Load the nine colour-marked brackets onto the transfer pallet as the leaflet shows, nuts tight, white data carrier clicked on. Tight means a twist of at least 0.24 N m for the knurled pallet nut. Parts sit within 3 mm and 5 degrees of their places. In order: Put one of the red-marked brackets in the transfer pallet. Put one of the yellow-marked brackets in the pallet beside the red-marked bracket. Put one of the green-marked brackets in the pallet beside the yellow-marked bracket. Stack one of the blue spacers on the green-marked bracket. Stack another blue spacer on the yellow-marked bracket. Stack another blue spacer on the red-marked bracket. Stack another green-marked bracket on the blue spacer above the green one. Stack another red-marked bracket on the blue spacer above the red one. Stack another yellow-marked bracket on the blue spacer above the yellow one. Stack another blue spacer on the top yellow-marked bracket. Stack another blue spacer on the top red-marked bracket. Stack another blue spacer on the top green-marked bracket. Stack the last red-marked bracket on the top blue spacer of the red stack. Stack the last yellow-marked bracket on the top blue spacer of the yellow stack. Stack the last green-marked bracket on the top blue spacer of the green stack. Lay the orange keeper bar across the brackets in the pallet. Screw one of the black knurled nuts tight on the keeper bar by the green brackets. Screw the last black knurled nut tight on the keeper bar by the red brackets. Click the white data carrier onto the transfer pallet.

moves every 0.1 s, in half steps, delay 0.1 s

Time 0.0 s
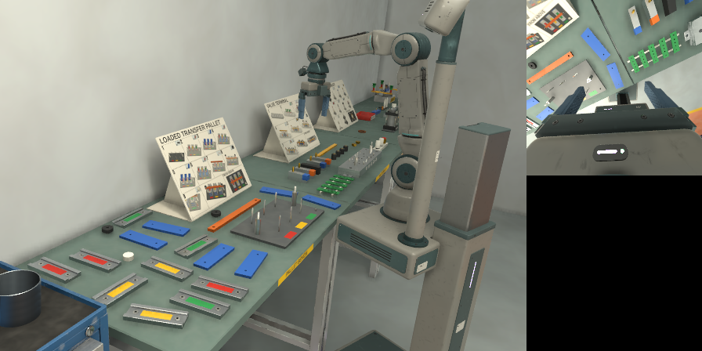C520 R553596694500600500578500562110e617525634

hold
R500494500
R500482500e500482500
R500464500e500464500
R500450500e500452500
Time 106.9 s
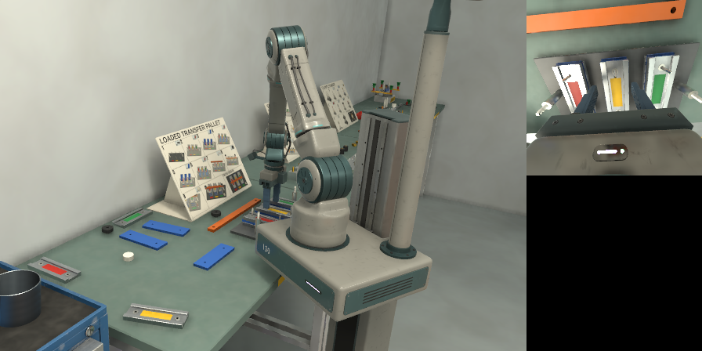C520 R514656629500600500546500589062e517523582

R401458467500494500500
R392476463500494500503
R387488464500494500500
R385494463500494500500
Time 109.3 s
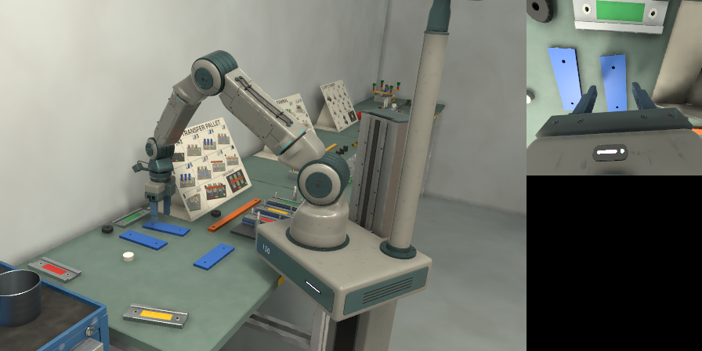C520 R429666601500600500533500595065e473543559

R500530500
R502536501
R500534500
R500524500
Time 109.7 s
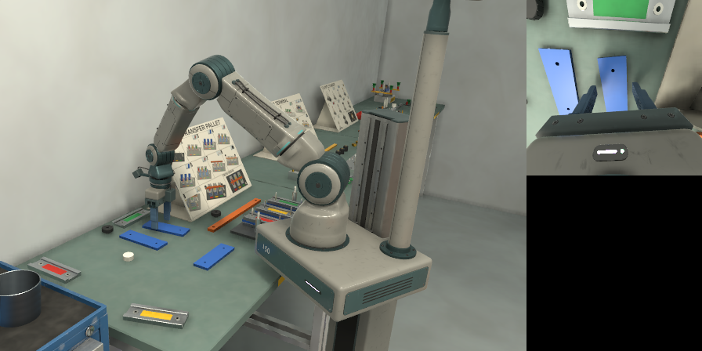C520 R429671601500600500533500594065e471546561

R500514500
hold
R500500500
R500500500500500500460
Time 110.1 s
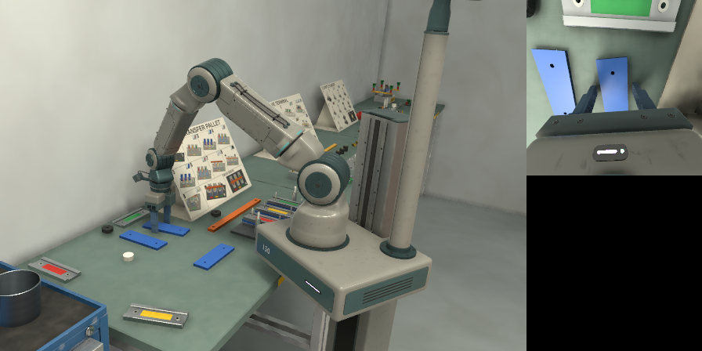C520 R429674601500600500533500594065e470548562

R500500500500500500460
R500500500500500500460
R500500500500500500490
R501496498500500500490
R510478498500500500490
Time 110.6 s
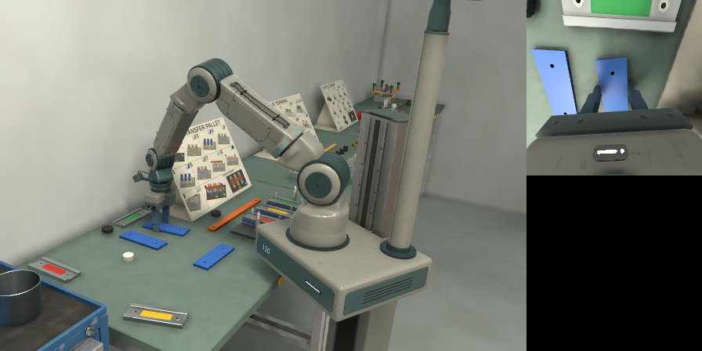C520 R429674601500600500533500594047e470548562

R521458496
R549442492500502500500
R575438486500504500500
R597442486500506500500
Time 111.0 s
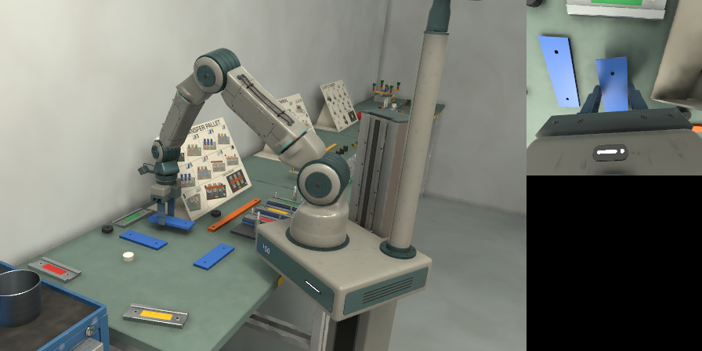C520 R435666600500600500533500594047e474541560

R606450490
R610460503498504499500
R609464515498506499500
R609468529499506497500
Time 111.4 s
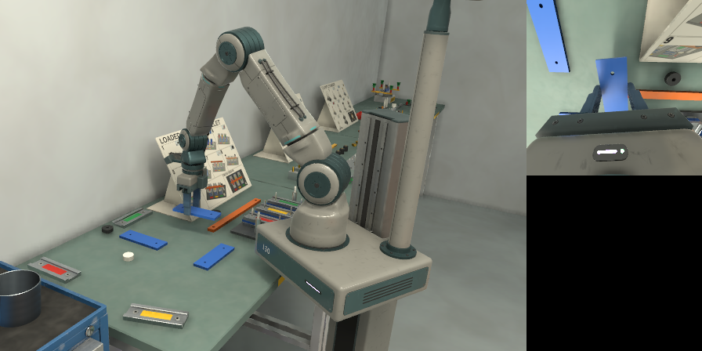C520 R457656599499600500537500593047e488527558

R608470537501506498500
R605472544
R603474550500506500500
R601476553
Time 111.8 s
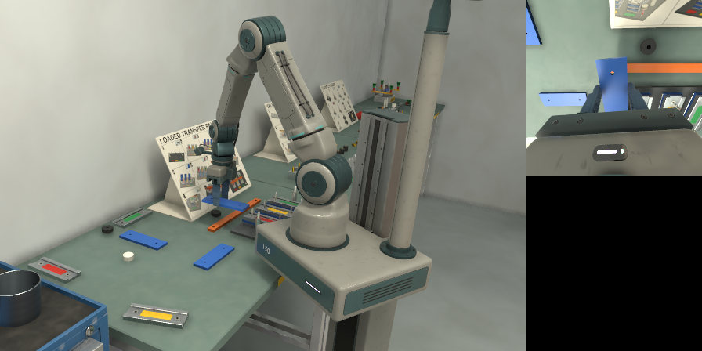C520 R478650606500600500540500592047e501520561

R601478555500506500500
R599478559501506498500
R599480559501506498500
R597490558500504500500
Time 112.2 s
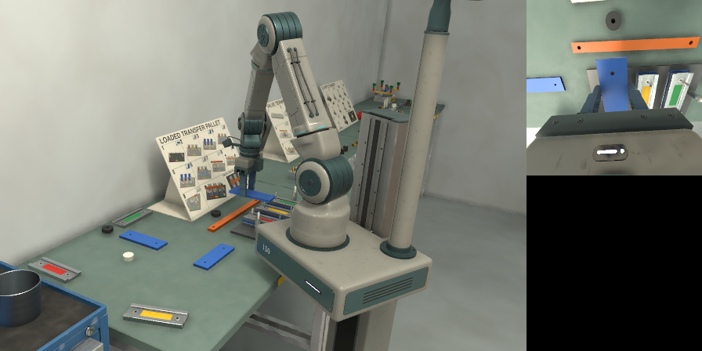C520 R499645618500600500544500590047e512516566

R595502557500504500500
R579524548
R555544534501504498500
R528550516
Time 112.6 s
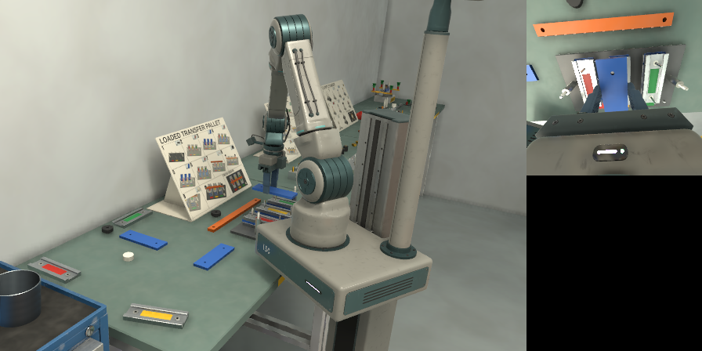C520 R517648628500600500546500589047e519518574

R510542506
R502522501500500500500
R500508500
hold
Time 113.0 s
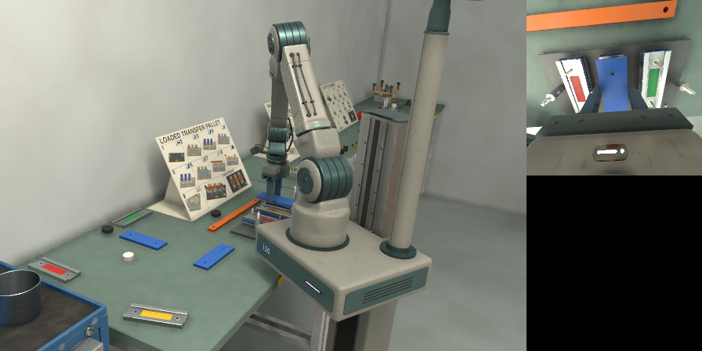C520 R519655630500600500547500588047e519522582

hold
R500502500
R498506499
R498510499
R498510499497500501500
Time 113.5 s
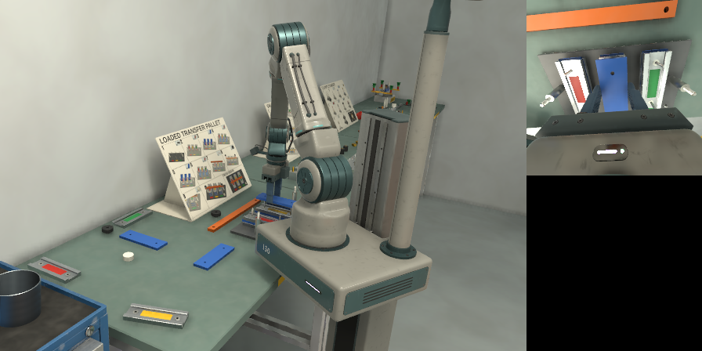C520 R519656630500600500547500588047e519522582

R500510500
R500512500500500500500
R500512500
R500512500
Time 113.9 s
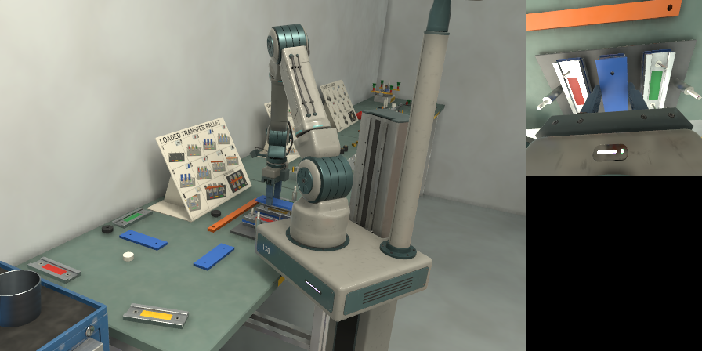C520 R519658630500600499547501588047e518524584

R500512500
R500512500
R500512500
R500510500
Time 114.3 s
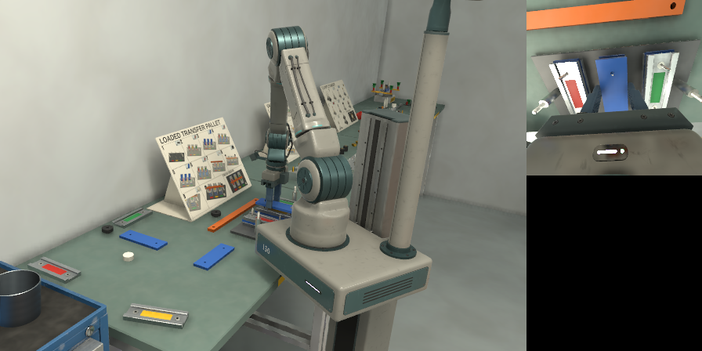C520 R519661630500600499547501588047e518526586

R500512500
R500512500
R500510500
hold
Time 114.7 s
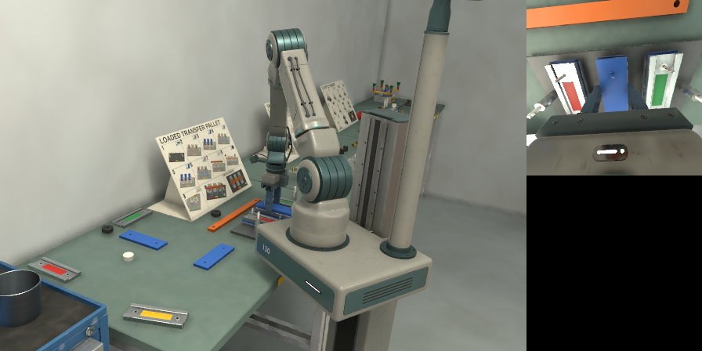C520 R519663630500600499546500589047e518527588

hold
R498500499500500500510
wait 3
R500500500
hold
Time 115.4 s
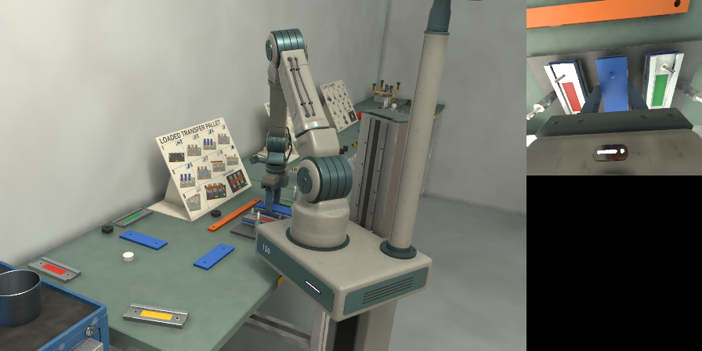C520 R519663630500600500547500589054e518527588

R500496500
R500478500
R499456497
R493434486500506500500
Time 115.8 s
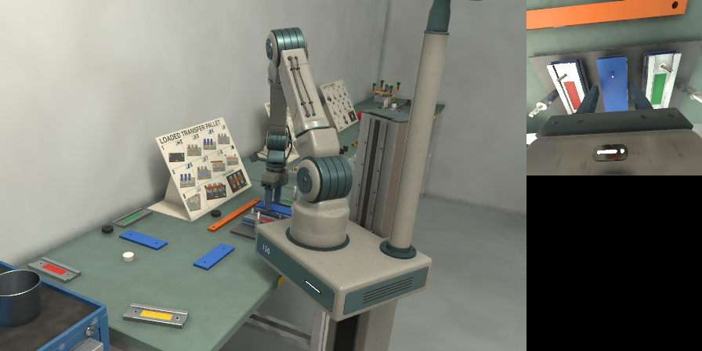C520 R519660630500600500547500588057e518526587

R482426471500514500503
R461440443500532500500
R445464419500552500504
R434486403500564500500
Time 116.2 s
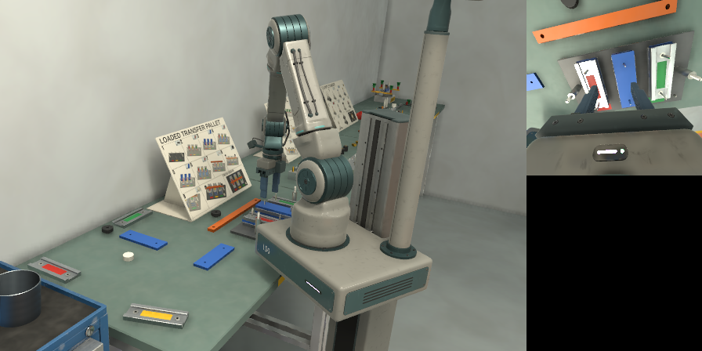C520 R513648622500600500560500580064e518518573

R432500398500568500500
R431510395498568499500
R430514397498568499500
R430514397500568500500
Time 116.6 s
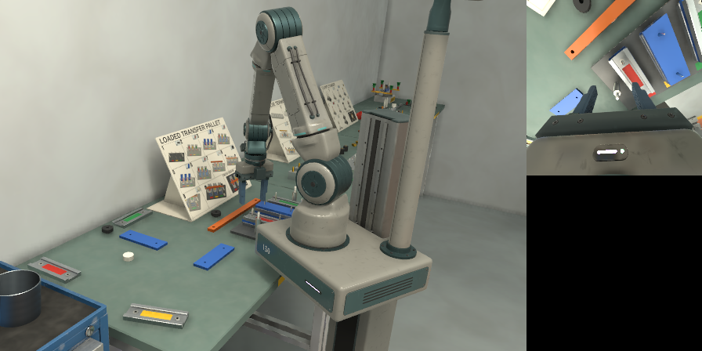C520 R499648601500600500590500544064e511514559

R433514396500570500500
R436516395500568500500
R439518397500568500500
R446522406500560500500e461512432
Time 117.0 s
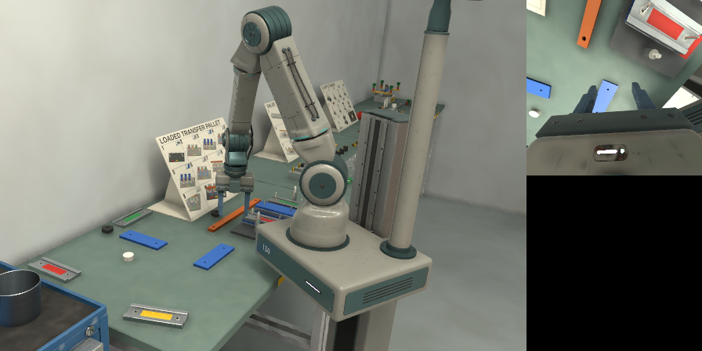C520 R485651580500600500600500498064e503514545

R459528418500554500500e462516445
R475544435499546502500e456524475
R489556454499540502500e454530507
R497556475500526500500e459528531
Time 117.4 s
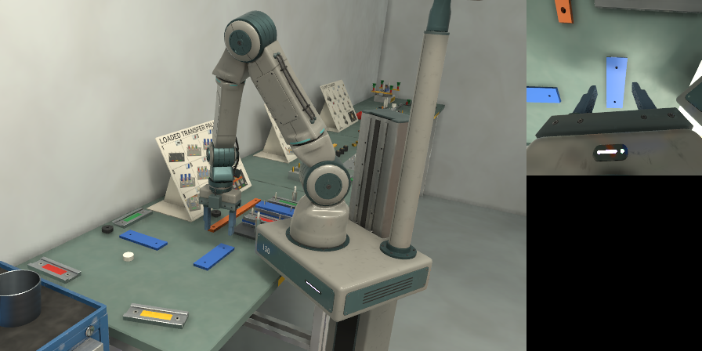C520 R478658564500600500593500462064e495518534

R500542489500514500500e470522540
R502522496e486512529
hold
hold
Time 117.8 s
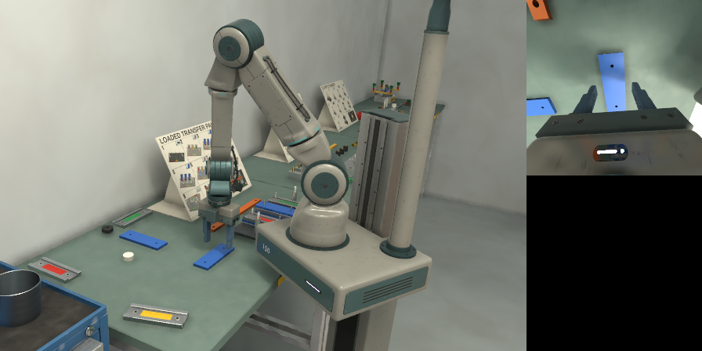C520 R478666562500600501589500454064e488522539

R500500500
hold
hold
R499514502
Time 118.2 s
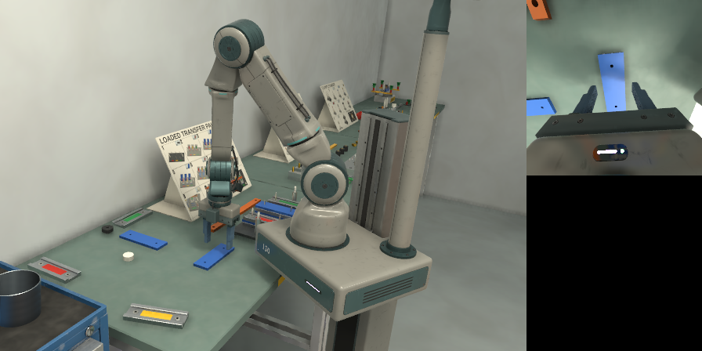C520 R478666562500600501589500454064e488522540

R498530506
R500538506
R500536504
R500524500
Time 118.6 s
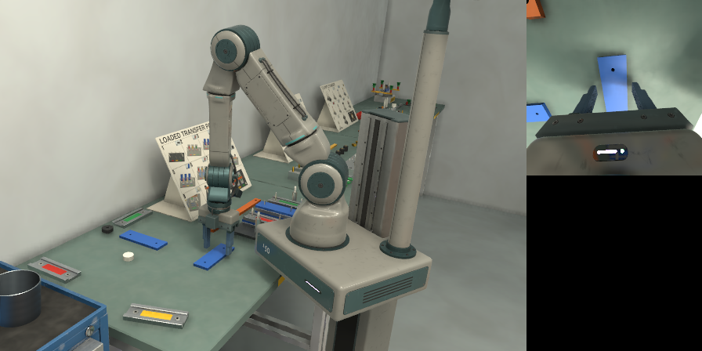C520 R478672563500600501589500454064e486526548

R500512500499498502460
R498502499499498502460
R500500500500500500460
R498500499500500500490
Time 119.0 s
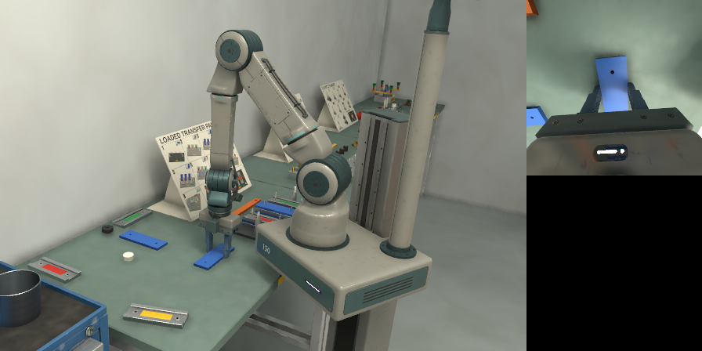C520 R478674563500600500589500454047e487528560

R498498499500500500490
R501482503500498500490
R500462504500496500500
R501440509500480500500
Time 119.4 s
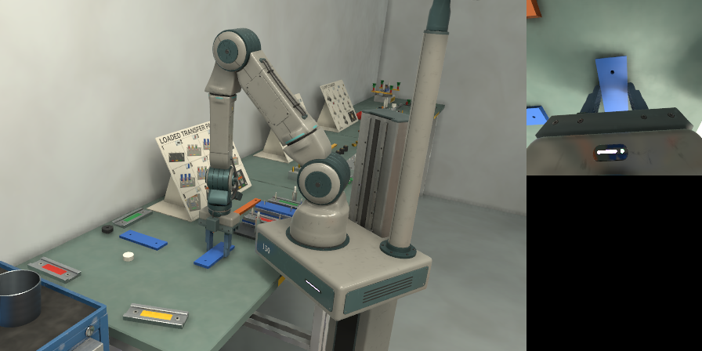C520 R478672563500600500589500455047e486527555

R506426522500460500500
R513428542500446500500
R521444554500442500500
R531460565501438498500
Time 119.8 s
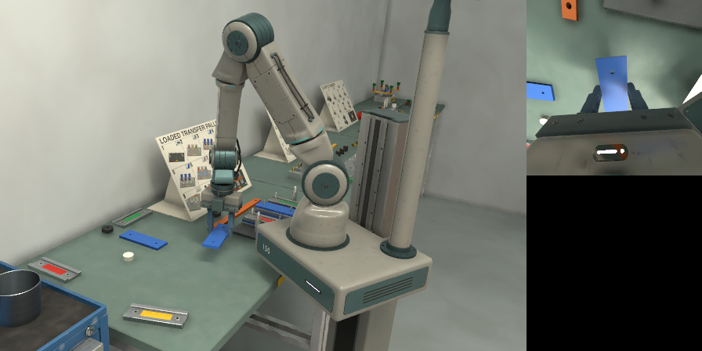C520 R480657570499600500599501487047e495517539

R541468573501436498500
R549472575500434500500
R552476574500432500500
R553480574500432500500
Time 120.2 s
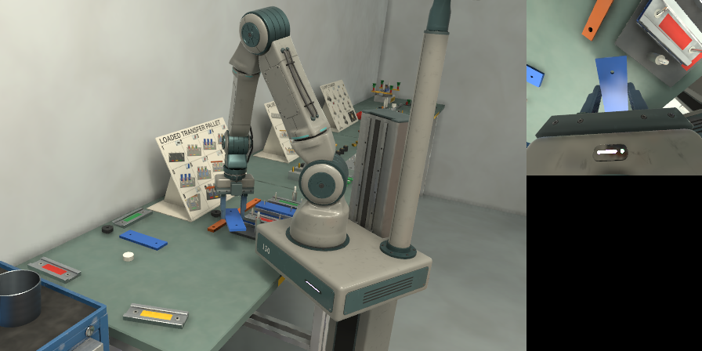C520 R488652583499600500596501527047e502514546

R555482575501432498500
R555486575500432500500
R556490573500432500500
R554504568500438500500
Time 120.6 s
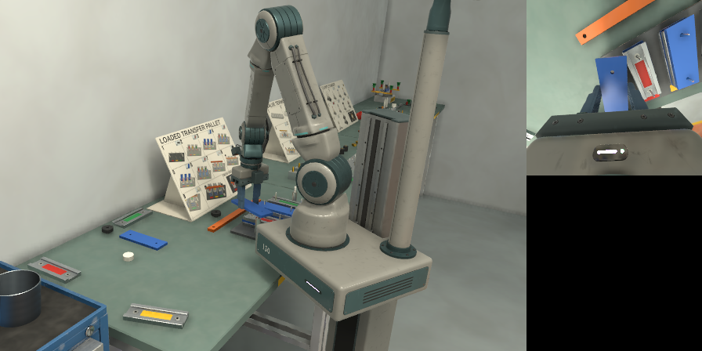C520 R500648598500600500573501569047e511513556

R548518561501448498500
R535530545501464498500
R518536525500482500500
R507526509
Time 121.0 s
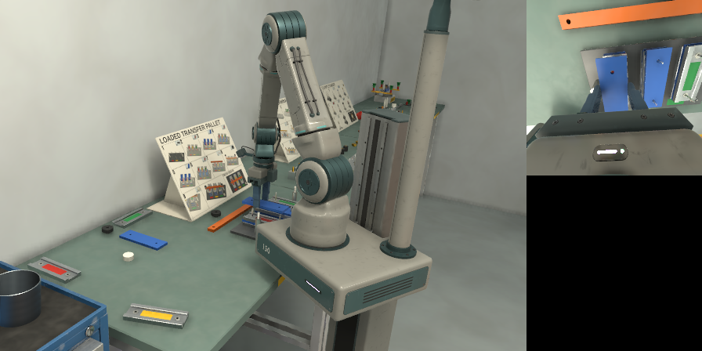C520 R509653610500600499546500589047e515517569

hold
hold
hold
R500500500
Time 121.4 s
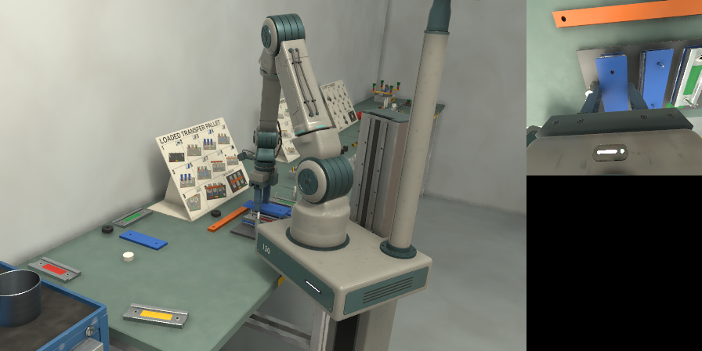C520 R509655610500600500546500589047e514517571

R500502500
R500504500502500501500
R501508498
R501510498502502501500
R500512500
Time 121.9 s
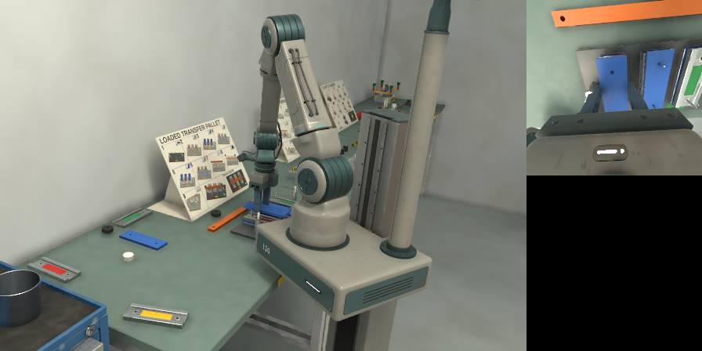C520 R509656610500600501546500589047e514518572

R500512500
R500512500
R500510500
R500510500
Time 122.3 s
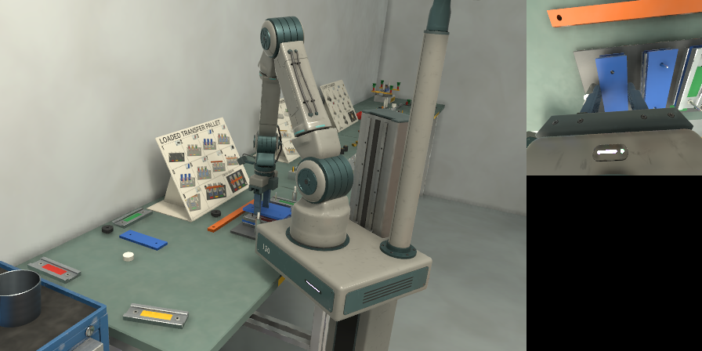C520 R509659610500600501547499588047e514519574

R500512500
R500512500
R500512500
R500512500
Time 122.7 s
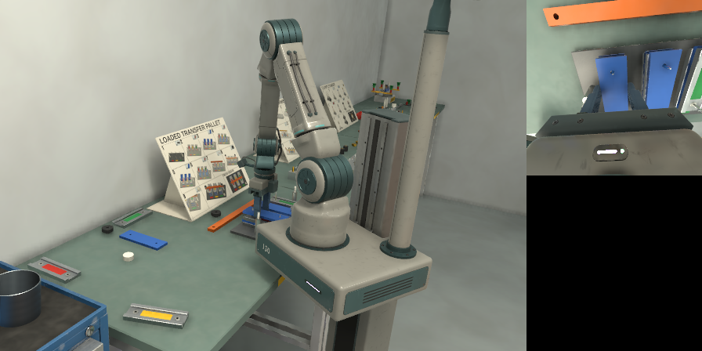C520 R509661610500600501547499588047e514521577

R500512500
R500510500
hold
hold
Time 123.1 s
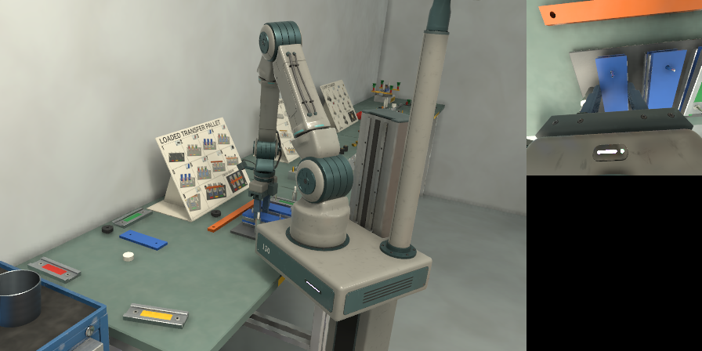C520 R509663610499600501547500588047e513522579

R500500500500500500510
hold
hold
hold
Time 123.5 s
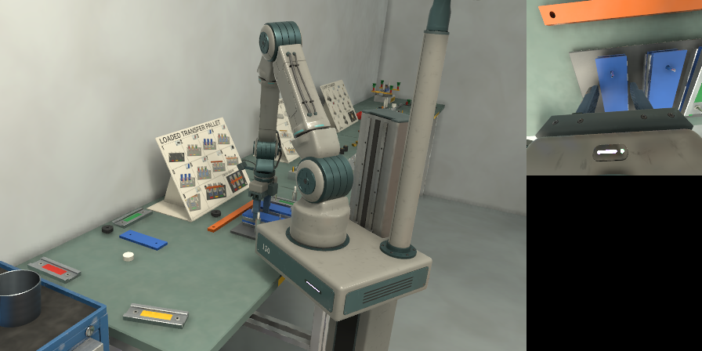C520 R509663610499600501547500588057e513522579

hold
R498486499
R496464498
R479446493
R457442484500498500503
R428456476
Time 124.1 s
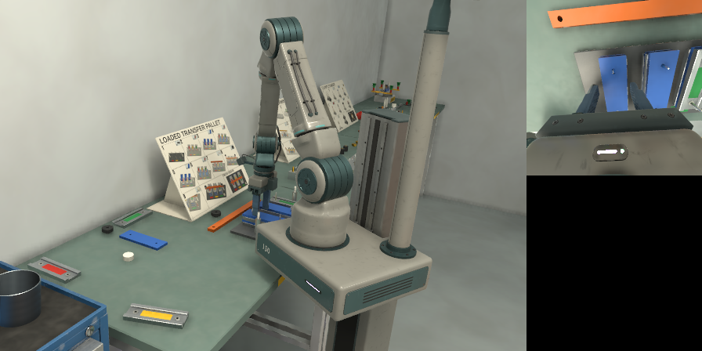C520 R507657610499600501547500588057e514518572

R408476470500500500504
R397498466
R395510465
R394514462
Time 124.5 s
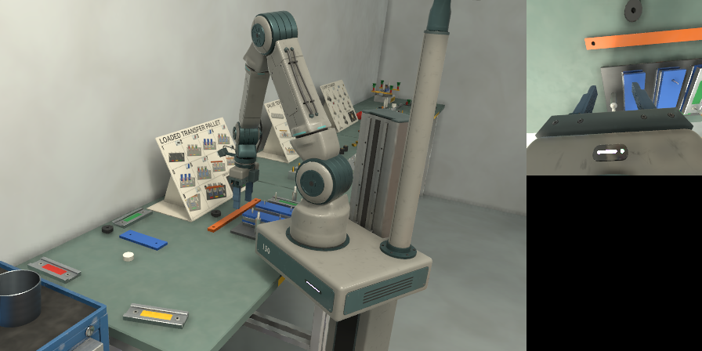C520 R490651604499600501547499588064e507517562

R394516462
R394516464
R395516467
R395514465
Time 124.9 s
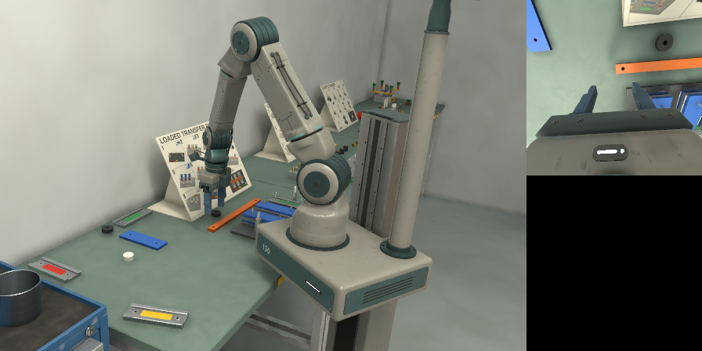C520 R466655596500600501547500588064e492523555

R396516463500498500500
R394516464
R393516466
R395516465
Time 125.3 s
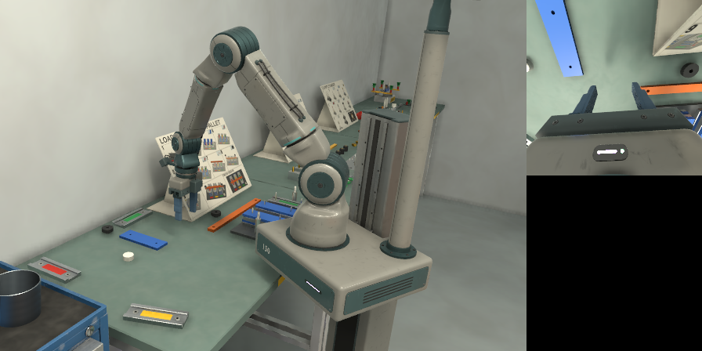C520 R445658589500600501546499589064e481530549

R396518463
R402520465
R412524472
R435524479
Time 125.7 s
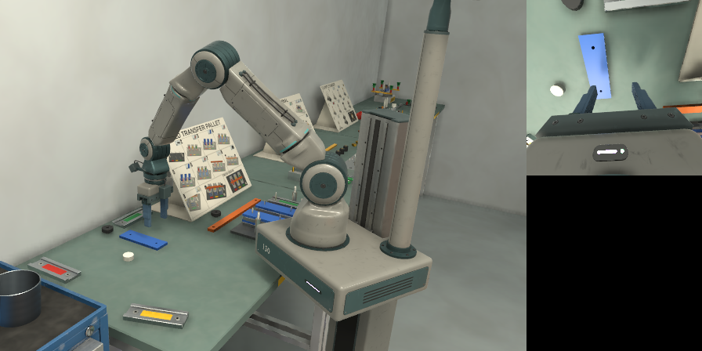C520 R424662582500600501546499589064e471540544

R458524487
R479516493
R493508497
hold
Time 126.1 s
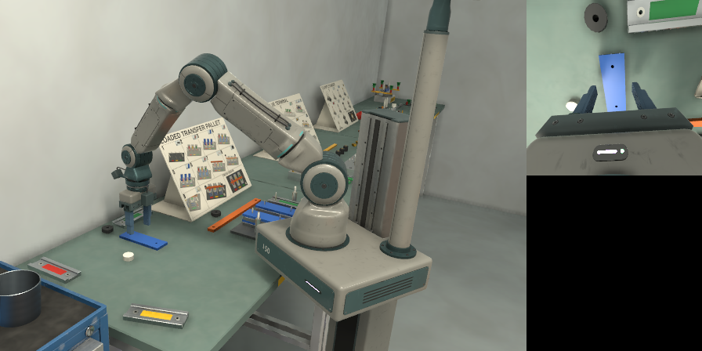C520 R416666579500600501546499589064e467544543

R500500500498500499500
hold
hold
R500514500
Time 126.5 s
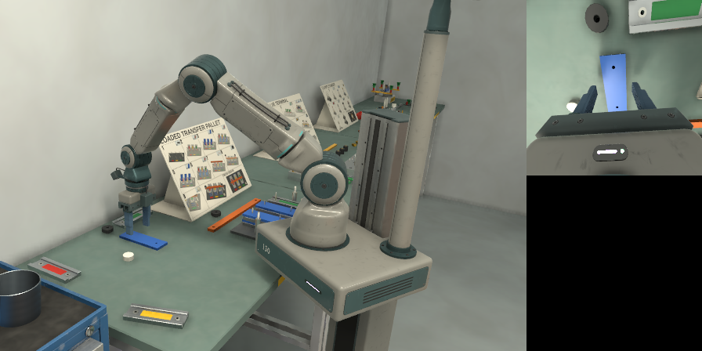C520 R416666579500600500546500589064e467545544

R499528502
R499538502
R499536502
R501524498
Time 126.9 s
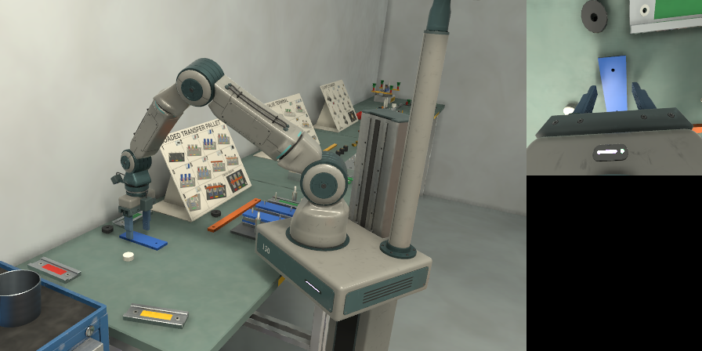C520 R416671580500600500546500589064e465548545

R500512500
R500504500
hold
hold
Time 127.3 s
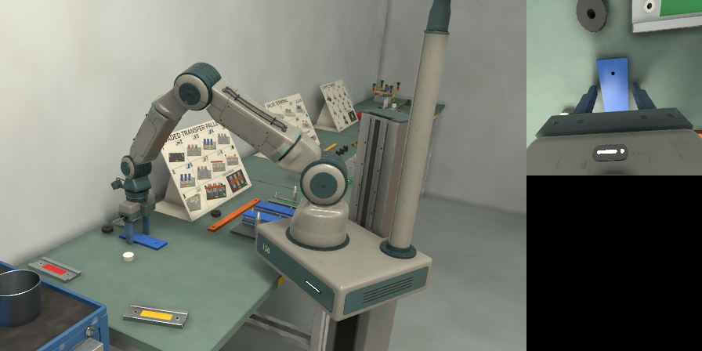C520 R416674579500600500546500589064e464550546

R500500500500500500460
R500500500500500500460
R500500500500500500460
R500498500500500500490
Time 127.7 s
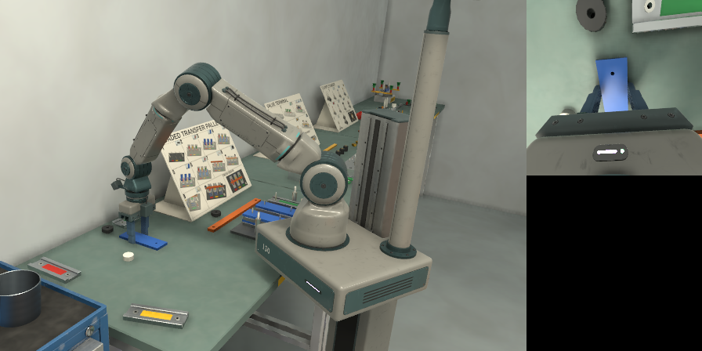C520 R416674579500600500546500589047e464550546

R500496500502500501490
R500476500502500501490
R504454502500500500500
R514428508
R531420519
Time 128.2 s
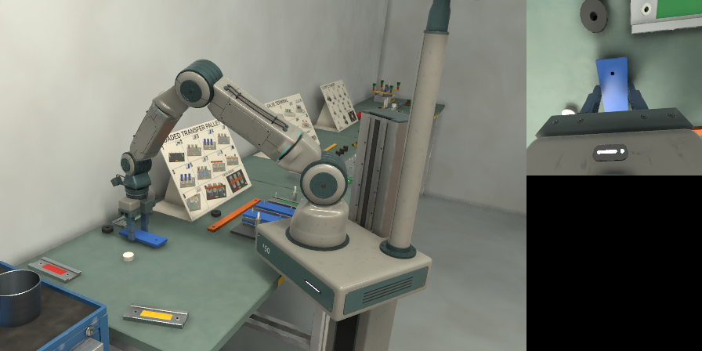C520 R416670580500600500546500589047e466547545

R557430535
R579450548
R595470559e547456526
R598482561
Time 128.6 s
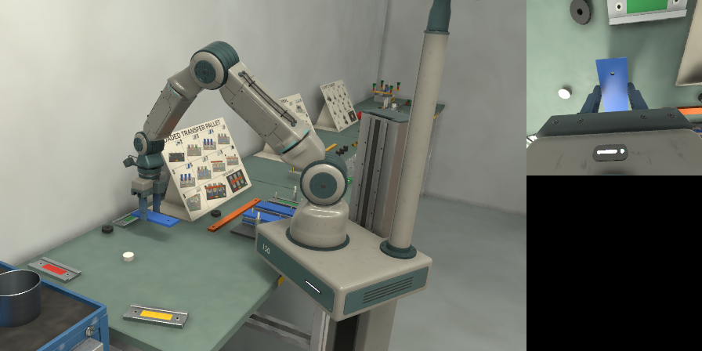C520 R426656586500600500546500589047e475535547

R598490561
R598492561
R599494563
R600494561
